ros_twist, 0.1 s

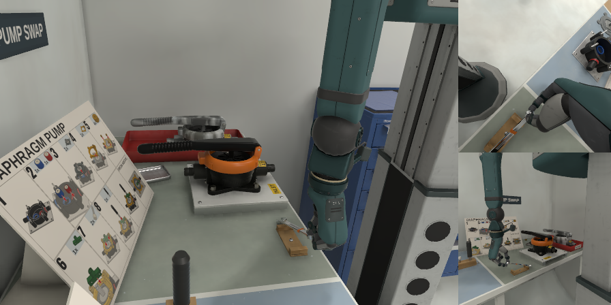R 258 269 77, 13 -59 -80, -17 78 -61, 0, tips 12 38 123, 17 56 124, 7 45 63. Base. Camera 455 800 478, -3 -92 -39, -100 2 4

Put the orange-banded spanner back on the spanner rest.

twist: {linear: {x: -0.004, y: 0.005, z: -0.104}, angular: {x: 0.00, y: 0.00, z: 0.00}}
gripper: {position: 0.015}
thumb: {thumb_x: 0.015, thumb_y: -0.044, thumb_z: 0.002}
index: {index_x: -0.011, index_y: 0.042, index_z: 0.000}
middle: {middle_x: 0.000, middle_y: -0.005, middle_z: 0.055}
cmd_vel: {linear: {x: 0.000, y: 0.000}, angular: {z: 0.00}}
